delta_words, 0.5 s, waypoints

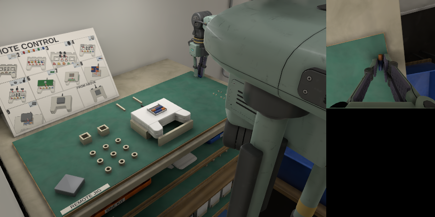R 161 520 1142, -1 100 0, 88 1 47, 15. Base. Camera 551, -1 53 85, 100 1 0

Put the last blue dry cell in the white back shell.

R left 1 up 7 near 2 tipaway 0 close 7
